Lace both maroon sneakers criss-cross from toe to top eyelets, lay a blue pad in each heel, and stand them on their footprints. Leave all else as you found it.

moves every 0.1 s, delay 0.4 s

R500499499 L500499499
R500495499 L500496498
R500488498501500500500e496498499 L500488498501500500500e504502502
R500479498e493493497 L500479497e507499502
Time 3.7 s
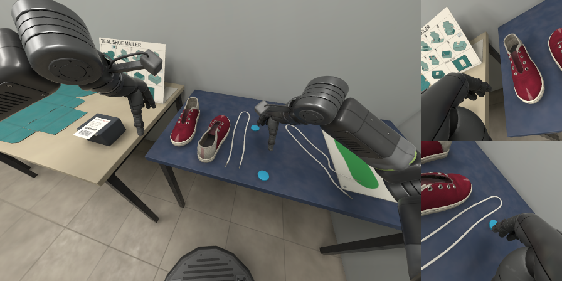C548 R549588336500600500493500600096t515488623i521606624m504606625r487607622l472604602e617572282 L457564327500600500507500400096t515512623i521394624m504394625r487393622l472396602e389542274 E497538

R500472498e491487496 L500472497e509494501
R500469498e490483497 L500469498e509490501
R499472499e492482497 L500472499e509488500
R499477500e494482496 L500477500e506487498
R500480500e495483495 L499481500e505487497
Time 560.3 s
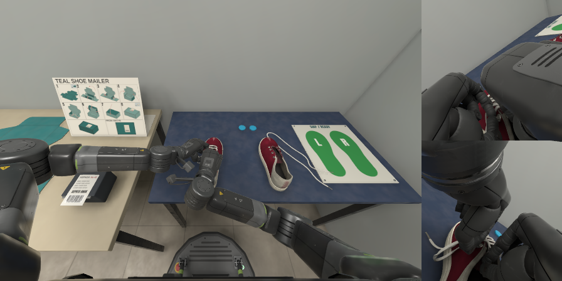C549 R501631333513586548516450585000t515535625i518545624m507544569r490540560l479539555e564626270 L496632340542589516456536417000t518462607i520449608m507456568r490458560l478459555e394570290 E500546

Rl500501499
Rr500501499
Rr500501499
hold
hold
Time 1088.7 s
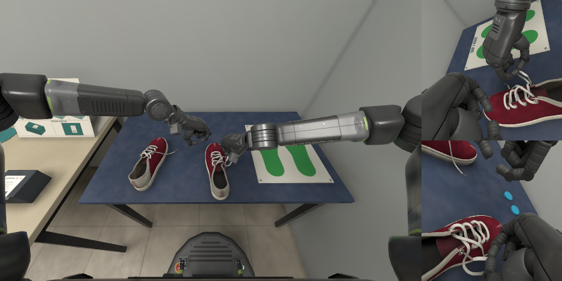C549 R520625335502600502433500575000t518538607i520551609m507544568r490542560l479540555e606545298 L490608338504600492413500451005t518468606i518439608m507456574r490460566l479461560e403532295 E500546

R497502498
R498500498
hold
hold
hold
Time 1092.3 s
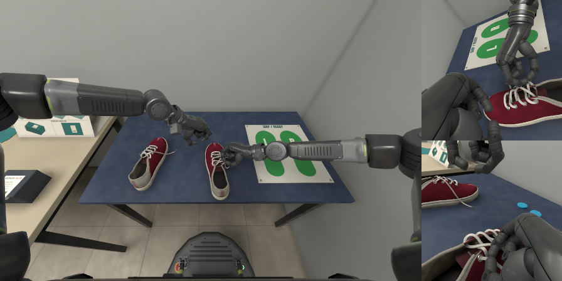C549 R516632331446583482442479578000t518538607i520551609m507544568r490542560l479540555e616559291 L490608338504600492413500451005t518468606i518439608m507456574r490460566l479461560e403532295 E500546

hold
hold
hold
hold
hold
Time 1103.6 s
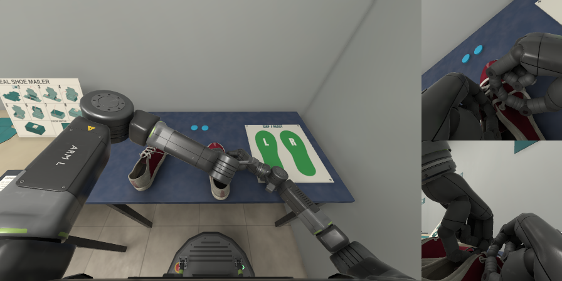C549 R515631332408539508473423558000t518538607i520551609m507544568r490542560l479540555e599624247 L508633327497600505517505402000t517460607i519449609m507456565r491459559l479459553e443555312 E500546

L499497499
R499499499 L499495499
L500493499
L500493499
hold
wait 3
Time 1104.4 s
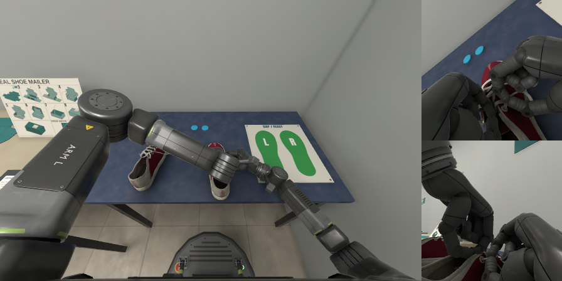C549 R515631332408539508473423558000t518538607i520551609m507544568r490542560l479540555e599624247 L509632327497600505517506402000t517460607i519449609m507455564r490458557l478459552e442554312 E500546

Rt500501499i500500498m500500501r500499501l500500501
Rt500497499i499506499m500500504r500500502l500499503
Rt500494500i499510499m500500506r500500502l500499504
Ri499509500m500500502r500500502l500499504
Rm499500502r500500502l500500502
hold
Rm500500502r500500502
R500498499m500500501
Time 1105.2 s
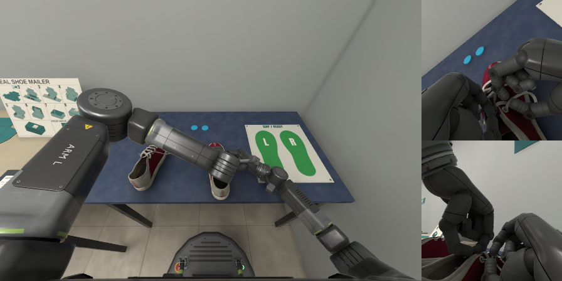C549 R515631332408539508473423558001t518535606i519558607m507543573r490541562l479539558e599624247 L509631327497600505517506402000t517460607i519449609m507455564r490458557l478459552e442553312 E500546

R507495500
R515492500500500499500r500499501
R520489501500499495500e516490499
R521486502499498491500
R518485503499497486500
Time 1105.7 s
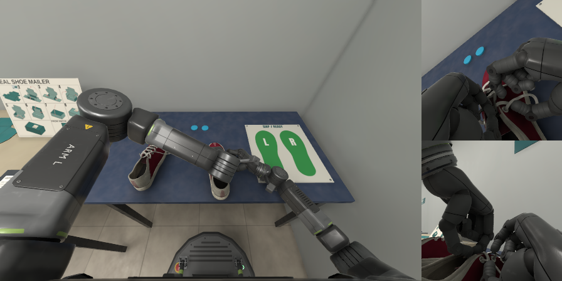C549 R515631332408539508473423558005t518532607i518561608m506543574r490541565l478539559e599624247 L509631327497600505517506402000t517460607i519449609m507455564r490458557l478459552e442553312 E500546

R514485504499497483500
R511486504499496481500
R511486505499496480500
R512486505499496480500
R512487504499496481500
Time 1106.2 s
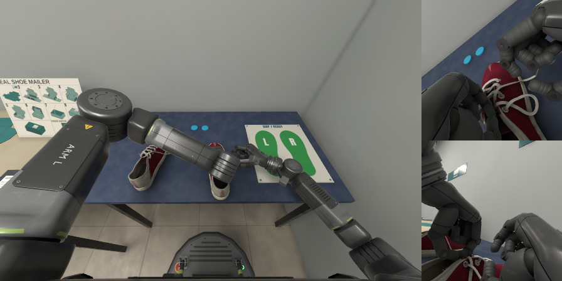C549 R525626333414551505461429558005t518532607i518561608m506543574r490540566l479539559e608617249 L509631327497600505517506402000t517460607i519449609m507455564r490458557l478459552e442553312 E500546

R511487503499496481500
R511487503499496481500
R511486504499496480500
R511486504499496480500e505472520
R510487504499497480500
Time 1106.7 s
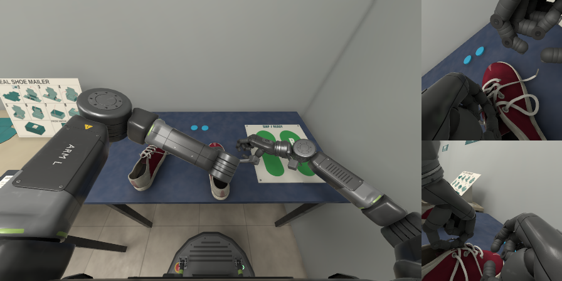C549 R532621335436577499436447555005t518532607i518561608m506543574r490540566l479539559e622598260 L508631327497600505517506402000t517460607i519449609m507455564r490458557l478459552e442553312 E500546

R510487504499497481500
R510487504499496481500
R510488504499496482500
R508489503499497484500
R507491503499498486500
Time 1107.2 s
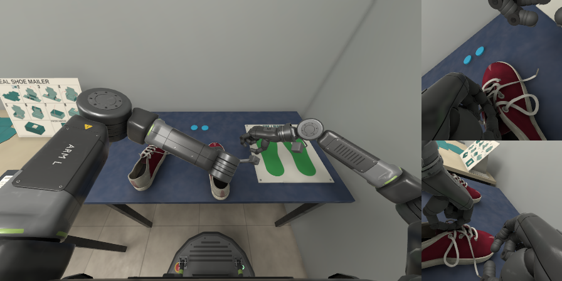C549 R539615338465594495419472551005t518532607i518561608m506543574r490540566l479539559e625584269 L508631327497600505517505402000t517460607i519449609m507455564r490458557l478459552e442553311 E500546

R504494501499498490500
R503495500500499493500
R501497499500499497500
R499498499
hold
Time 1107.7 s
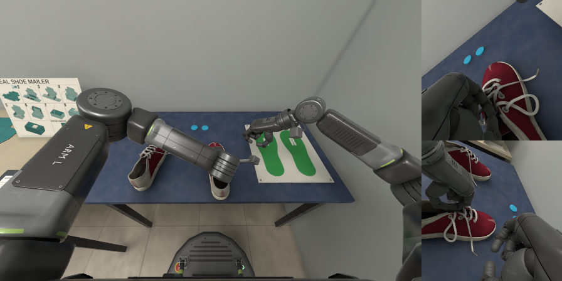C549 R545611340492599492412497547005t518532607i518561608m506543574r490540566l479539559e622577278 L508631327497600505517506402000t517460607i519449609m507455564r490458557l478459552e442553311 E500546

hold
hold
L499496499
L499493499
L499490500
L499490500
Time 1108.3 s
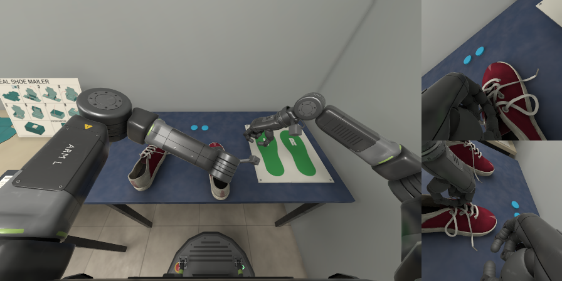C549 R545610340496600492411500546005t518532607i518561608m506543574r490540566l479539559e621576280 L509631327497600505517505402000t517460607i519449609m507455564r490458557l478459552e442553311 E500546

L499493499
hold
hold
hold
hold
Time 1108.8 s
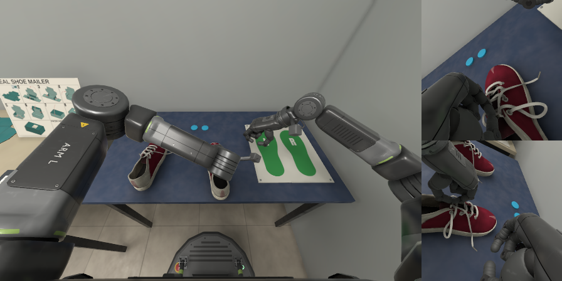C549 R545610340496600492411500545005t518532607i518561608m506543574r490540566l479539559e621576280 L509628327497600505517506402000t517460607i519449609m507455564r490458557l478459552e441552311 E500546

L496495500500501502500e499493500
L493492500499503504500e500488499
L490490502499506509500
L488492503499508513500
L486493504498510515500
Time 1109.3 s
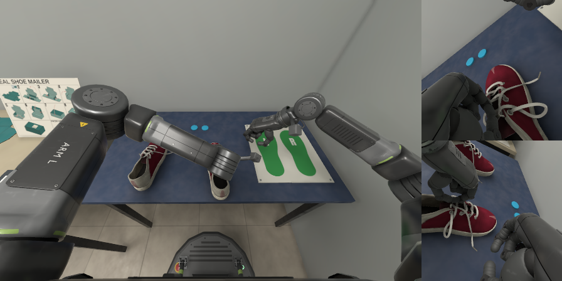C549 R545610340496600492411500545005t518532607i518561608m506543574r490540566l479539559e621576280 L508628327497600505517505402000t517460607i519449609m507455564r490458557l478459552e441551311 E500546

L486493504498511516500
L486492505498511517500
L486493505499512516500
L485491507499513515500
L483490509499514513500e490490498
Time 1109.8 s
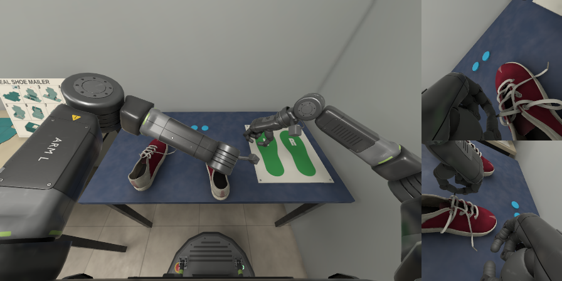C549 R545610340496600492411500546005t518532607i518561608m506543574r490540566l479539559e621576280 L502624329479598504504505400000t517460607i519449609m507455564r490458557l478459552e442545311 E500546

L482487515500516509500e477493497
L482485519500518504500e466492495
L483483521501519501500
L483485519500518500500
L485485517500514500500
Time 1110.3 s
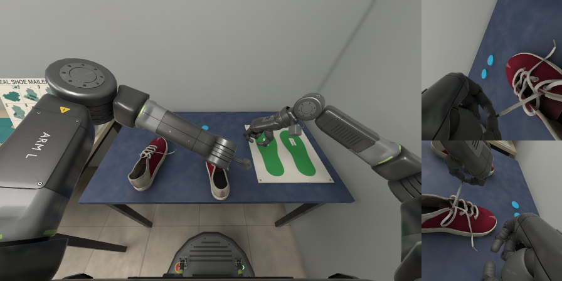C549 R545610340496600492411500545005t518532607i518561608m506543574r490540566l479539559e621576280 L494620333456589509480500402000t517460607i519449609m507455564r490458557l478459552e441539310 E500546

L485487513500509499500
L486489510
L487489508
L491492505
hold
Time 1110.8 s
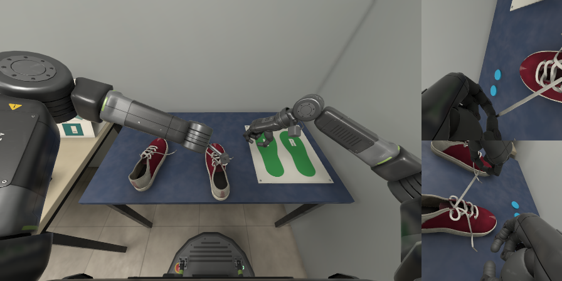C549 R545611340496600492411500545005t518532607i518561608m506543574r490540566l479539559e622577280 L487613343458588521453499411000t517460607i519449609m507455564r490458557l478459552e425535306 E500546

L499499499
hold
hold
L499499499
hold
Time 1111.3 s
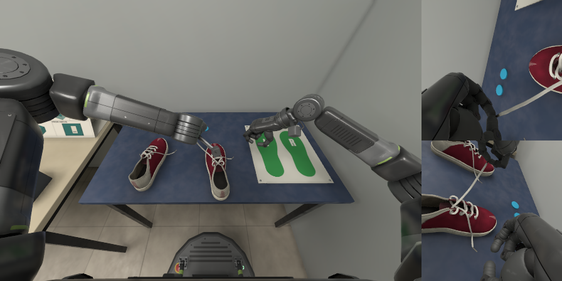C549 R545611340496600492411500546005t518532607i518561608m506543574r490540566l479539559e622577280 L482610346459589522452500412000t517460607i519449609m507455564r490458557l478459552e419533303 E500546

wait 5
L496497501500501501500
L494496503500501500500
L494502504499501497500
L496513504497500494500e491510499
L498527506494500490500e489519501
L499539507491500486500e484530500
L500545508490501483500e483535499
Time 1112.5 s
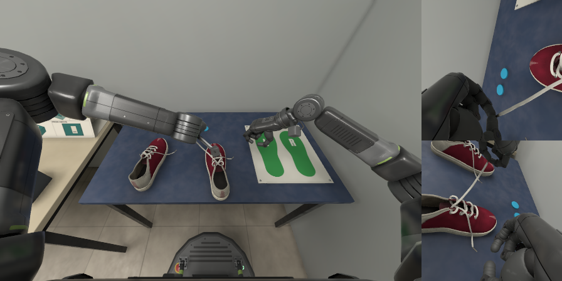C549 R545611340496600492411500545005t518532607i518561608m506543574r490540566l479539559e622577280 L481609347459588523451500413000t517460607i519449609m507455564r490458557l478459552e418532303 E500546

L500548506491501482500e485538498
L501547503492500485500
L502544500494500488500
L504539498495500491500
L505535497497500493500
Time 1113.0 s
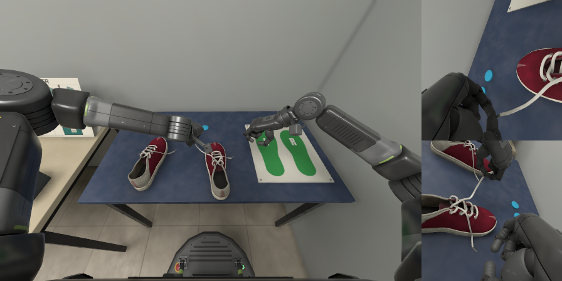C549 R545610340496600492411500545005t518532607i518561608m506543574r490540566l479539559e622576279 L482623350477596512451499413000t517460607i519449609m507455564r490458557l478459552e411542302 E500546

L504531497498500496500
L502525497499500498500e505518501
L500513499t500498498i500501498m500500502r500501502l501501501e504510501
L500504499t500503499i499495499m500503504r500501504l500501502e501503500
Lt500507500i499490499m500501505r500503505l500501504
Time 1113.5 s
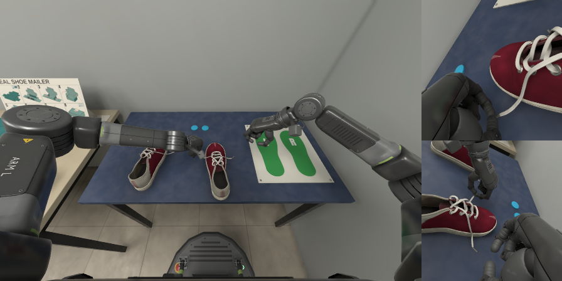C549 R545610340496600492411500546005t518532607i518561608m506543574r490540566l479539559e622576279 L484645350496600502450500413000t517460607i519449609m507455564r490458557l478459552e409559302 E500546

Lt500508500i499490500m500500504r500501506l500501503
Lt500505500i499494500m500500503
Lm500500502r500499503l500500502
Lm499500504l500500502
Lm500500502r500500501
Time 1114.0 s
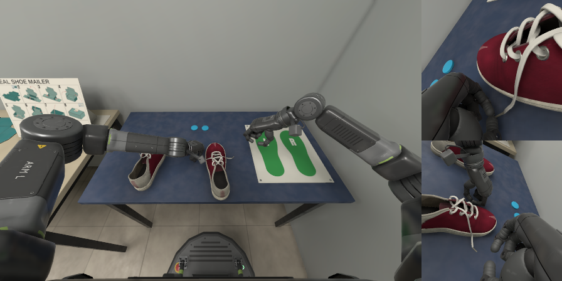C549 R545610340496600492411500545005t518532607i518561608m506543574r490540566l479539559e622576279 L485652350498600501450500413000t517463606i519444607m507457568r490459561l478460554e410564302 E500546

Lm500500502l500500502
Lm500499502
Ll501500501
Ll501501501
hold
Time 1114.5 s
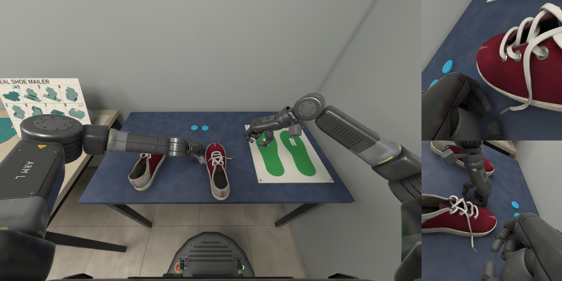C549 R545610340496600492411500546005t518532607i518561608m506543574r490540566l479539559e622576279 L485652350498600501450500413005t517468606i518438608m507457573r490460566l478460559e410564302 E500546

L499491499
L500477499
L499463502501498500500e495473500
L498456507501494501500
L495459515501490503500
L493468522501486504500
L492476527502484505500
